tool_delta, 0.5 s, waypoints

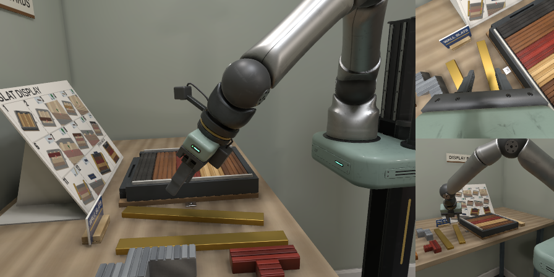R -58 214 548, -52 82 24, 37 -4 93, 48. Base. Camera 1150, -1 23 97, 100 3 0

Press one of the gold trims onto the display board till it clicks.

R435443478531502465500
